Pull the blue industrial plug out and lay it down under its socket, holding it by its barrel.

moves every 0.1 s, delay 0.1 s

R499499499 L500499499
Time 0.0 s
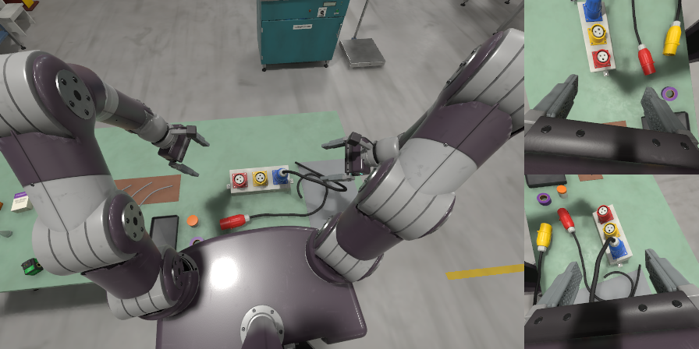C561 R547644339435571526508473596094e566540301 L450645344541591509477520405094e438541294

R494503500500501498500
R484509502501501494500
R473516504501502489500
R464522506501504485500
R461525506501504483500e461503503 Le500499500
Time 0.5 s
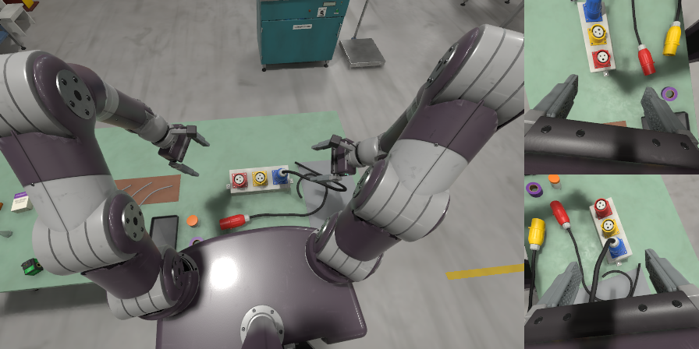C561 R536651342447580528507471595094e556540304 L450645344541591509477520405094e437541294

R462525506501504482500
R466523506501504482500
R470521505501504483500 L500499498
R473521505501504483500
R474521504501504483500
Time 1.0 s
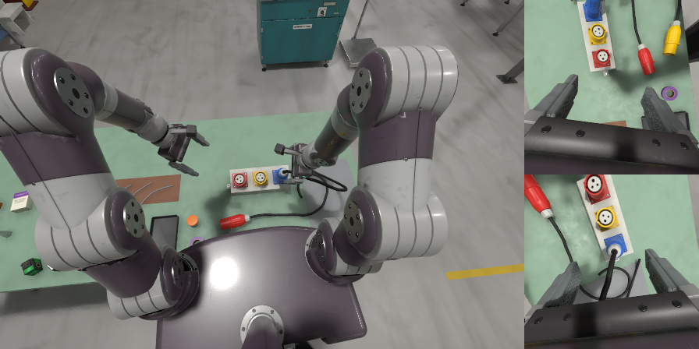C561 R519664346479592532503468595094e536547302 L450645344541591509477520405094e438541294

R476520502500504484500e479534475 Le500499500
R480518502500504484500e480530489 Le500499501
R484516505502504483500e475523505 Le500499501
R486516507502503483500e470519515
R488516507501503483500
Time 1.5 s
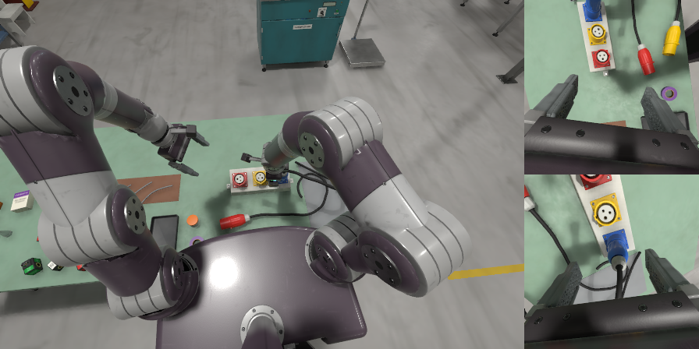C561 R508676349515593534498466594094e522561300 L450645344541591509477520405094e438540294

R491515506501504483500
R493514504502504483500
R496513503502504483500
R500512504501504483500
R503512505501503482500
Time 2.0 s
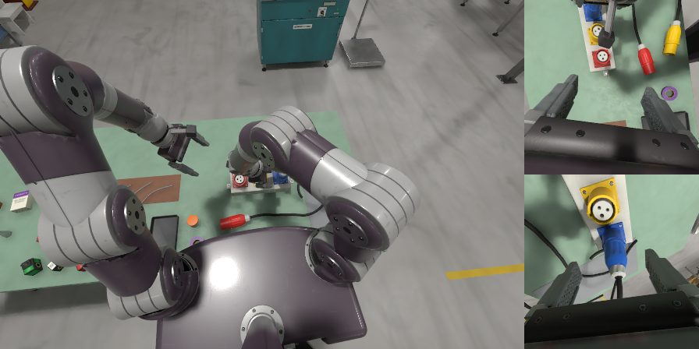C561 R506683353547582533494465594094e505575307 L450644344541591509477520405094e438540294

R505511504501503483500
R508510504501504483500
R510508503501503484500
R509506502501502486500
R507504501501502491500
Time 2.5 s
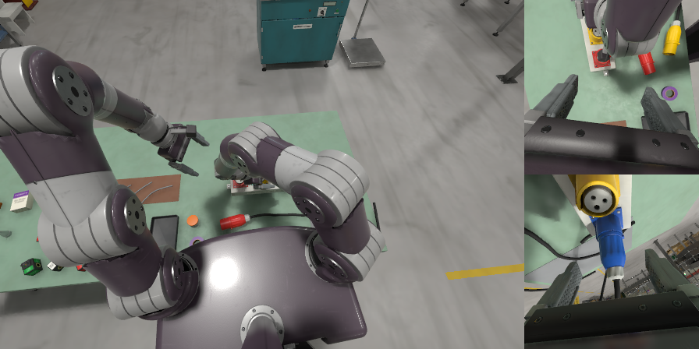C561 R510688355570564531490466594094e495590312 L450645343541591509477520405094e438540294

R505501500
R502499499500500499500
R501499499
hold
R505502501500500500494
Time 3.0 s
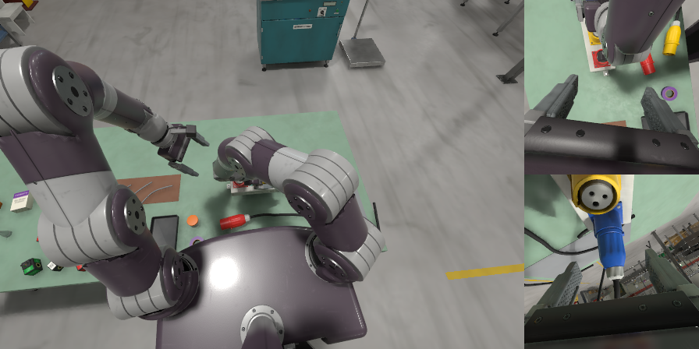C561 R510688355572563531490466594094e494592313 L450644344541591509477520405094e438540294

R513508503
R520513505501499501482
R523516507
R522515506500500500490
R516511505
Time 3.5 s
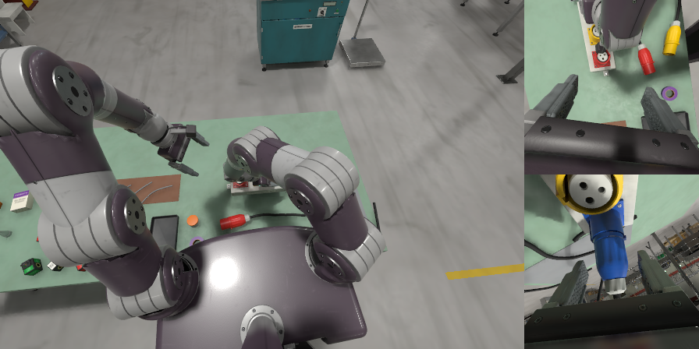C561 R520695358571563531489466593064e498597317 L450644344541591509477520405094e438540294

R510507503500500500494
R506503501
R503501500
hold
hold
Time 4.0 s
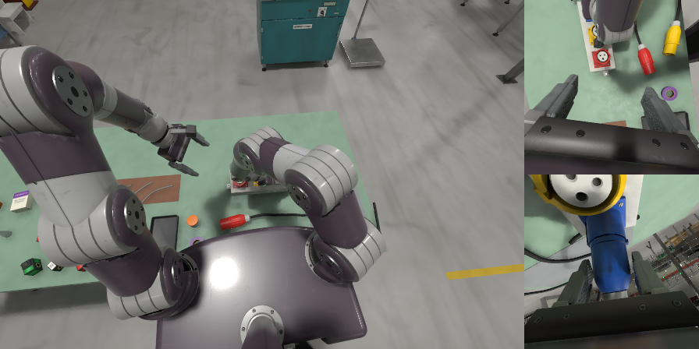C561 R522697359572563531489466594058e500598318 L450644343541591509477520405094e438540294

R501499499500499500460
R501499499500499500460
R501499500501500500490
R501499500501500500490
R501499500501500500490
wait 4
R500495497
R500490495
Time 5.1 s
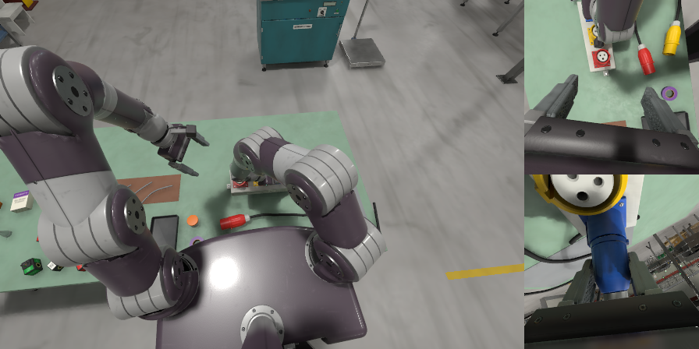C561 R522697359571563531489466594048e500598318 L450645343541591509477520405094e438540294

R500489495503502501500
R499488495504504501500
R499487494501500498500
R499486494497496496500
R499486494501500497500
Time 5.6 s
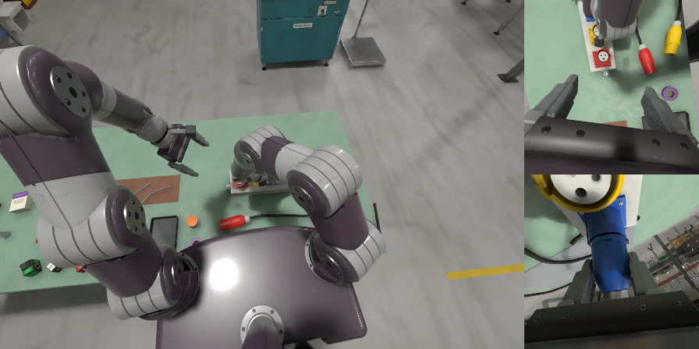C562 R522696357570565531488468594049e500596315 L450644342541591509477520405094e438540291

R500498497501500500500 L500498496
hold
hold
hold
hold
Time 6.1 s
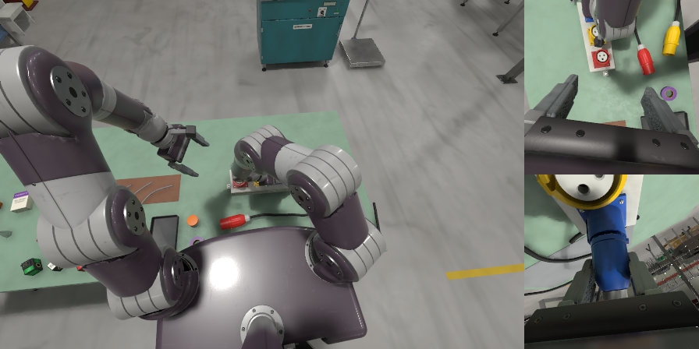C561 R523697358570564532489466593048e500596317 L450644343541591509477520405094e438540293

R500494496499501499500
R500490495500502498500
R500488494503504499500
R500488494505505500500
R500488494500500498500
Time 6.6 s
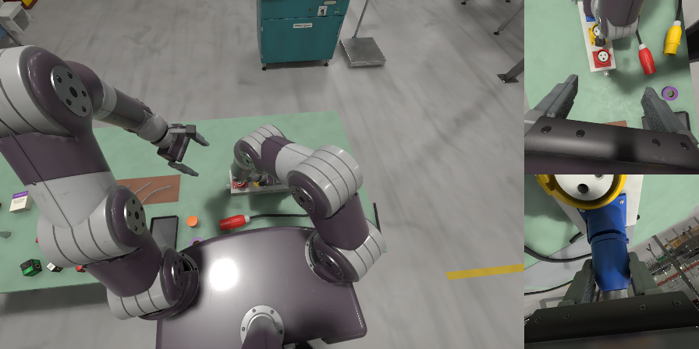C562 R523696356570564531490466593049e500595315 L450644342541591509477520405094e438540291

R499488494495496496500
R499488494500500497500
R499488494506505500500
R499487494501501498500
R499487494496497496500
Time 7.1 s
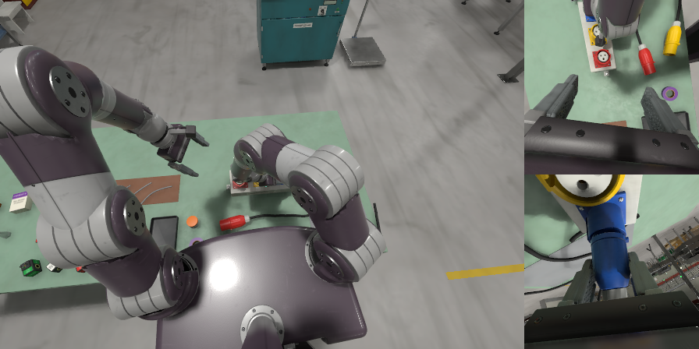C562 R523695356570565531490467594049e500594315 L450644342541591509477520405094e438540291

R499488494500500497500
R499488494506505500500
R499488494501502498500
R499488494495497496500
R499488494500500497500
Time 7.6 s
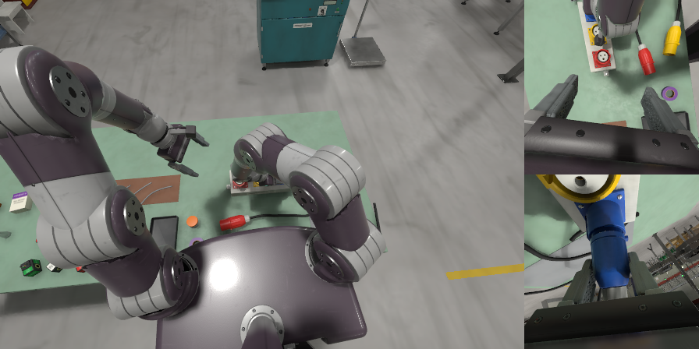C562 R523695356570565530488469594048e500593315 L450644342541591509477520405094e438540291

R499488493506505500500
R499488494502501498500
R499488495496496496500
R499488494500500498500
R499488494506505500500
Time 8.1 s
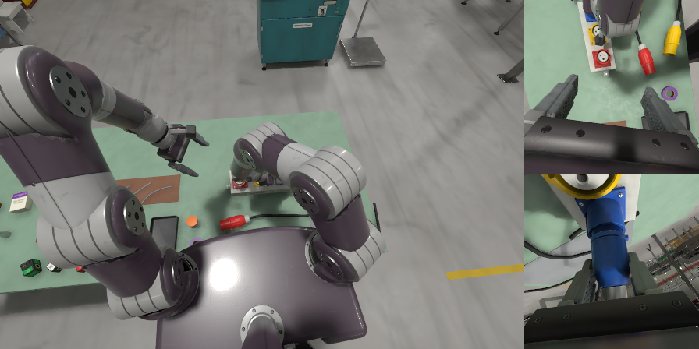C562 R523694356570565531488468594048e500593315 L450644342541591509477520405094e438540291

R499488494501502498500
R499488494495497496500
R499488494500500498500
R498488494506505500500
R498488494502502498500
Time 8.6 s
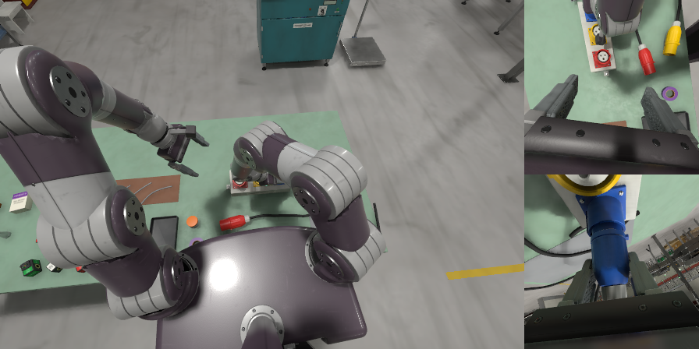C562 R523693355570565531489467594048e500592314 L450644342541591509477520405094e438540291

R498488494495496496500
R499488494497497497500 L500499497
R498489493502502499500
hold
R498489494
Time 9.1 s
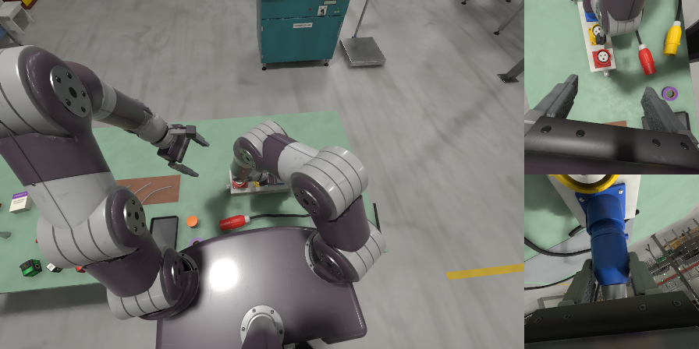C562 R523693355570564531488467594048e500592314 L450644342541591509477520405094e438540291

hold
hold
R498488494503504499500
R498488494505505500500
R498487494500500498500
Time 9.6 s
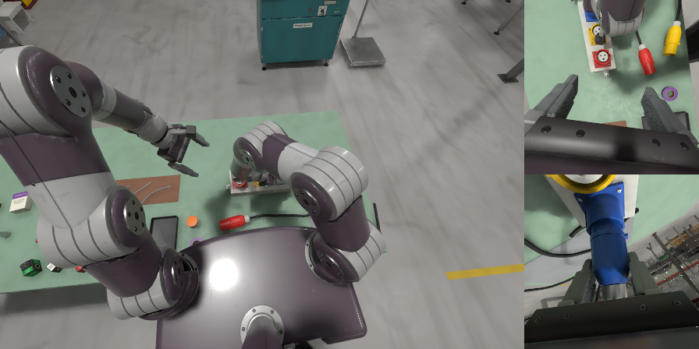C562 R523692355570564531491465593049e500592314 L450644342541591509477520405094e438540291

R498487494495496496500
R498488494499500498500
R498489493505505500500
R498491495501501499500
R498493498494495497500
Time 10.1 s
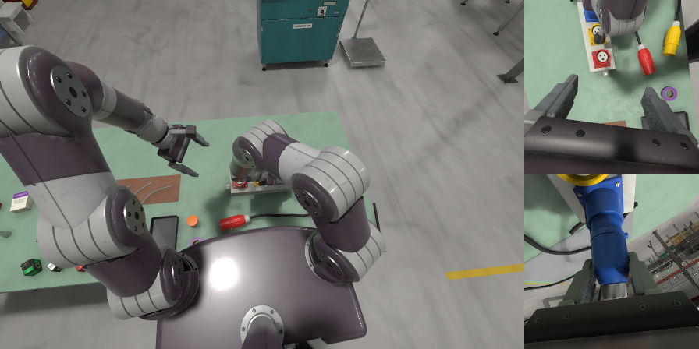C561 R523690356571563531489467594048e500590316 L450644343541591509477520405094e438540293

R499495498499499499500
R499498497505505503500
R499497497500501500500
R499496499494494497500
R500497499496497499500
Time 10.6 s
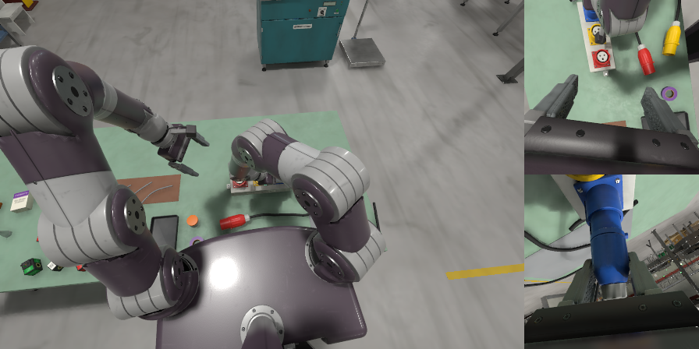C561 R522689356572562532487468594048e500590316 L450644343541591509477520405094e438540294

R500497497500502502500
R499497497502502501500
R499498498
hold
hold
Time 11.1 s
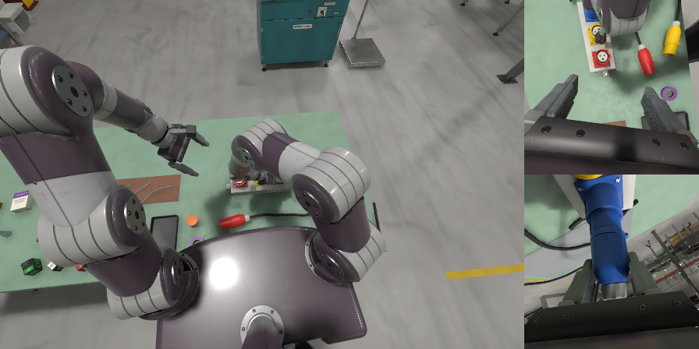C561 R523688356572563531489466594048e500589316 L450644343541591509477520405094e438540294

hold
hold
hold
hold
R500491495
R501484492500500502500
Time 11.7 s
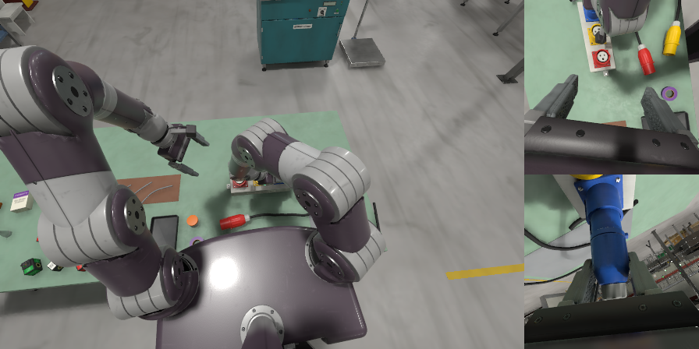C561 R523688355572563531489467594048e500588315 L450644343541591509477520405094e438540294

R501483490499500506500
R501486490499500510500e516476489
R502490490498501514500
R502493490498501517500
R502496491498501519500
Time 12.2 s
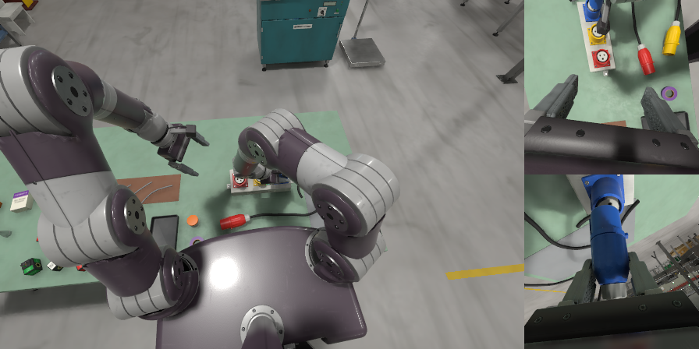C561 R523681351558576530495467594048e509574309 L450644343541591509477520405094e438540294

R502498491498500519500
R502500491498500519500
R503502491498500519500
R503505491498501519500
R503508491498501518500
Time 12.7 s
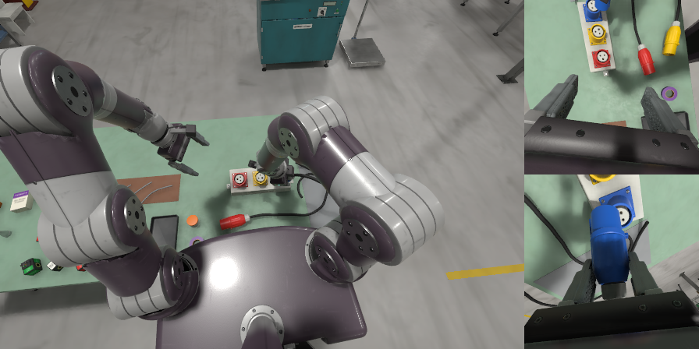C561 R524683346523594526508472596048e523565305 L450644344541591509477520405094e438540294

R503510492498500518500
R502512492498500519500
R503514492498500519500
R503516493499500519500
R503518493499500519500
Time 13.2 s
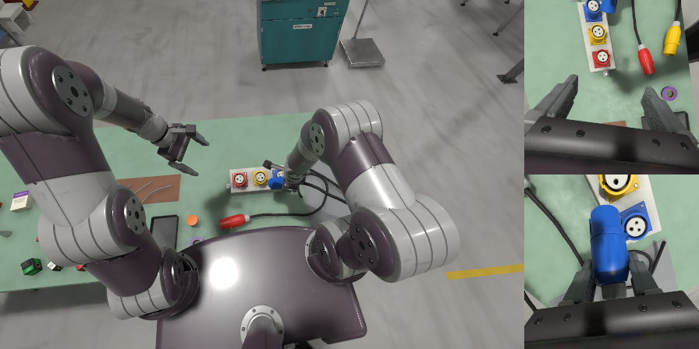C561 R524691342489597521517481597048e535569306 L450644344541591509477520405094e438540294

R503520493498500519500e523521520
R503523494498500519500e526524528
R503524496499500518500e528531524 Le500500499
R502526496499500518500
R502528495498500519500
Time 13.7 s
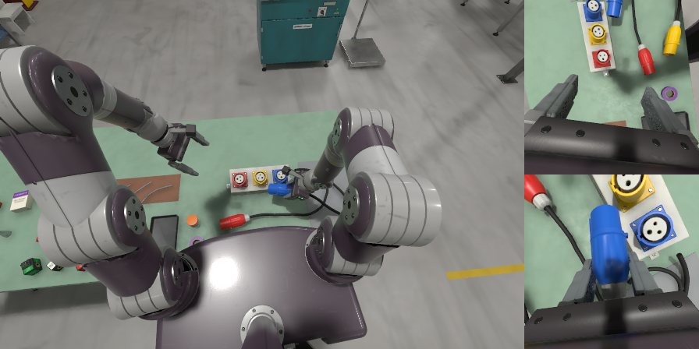C561 R525702339458589518522491597048e550584318 L450644344541591509477520405094e438540293

R502530495498500519500
R502531496499500517500
R502532496500500510500
R502530497
R500523498500500499500
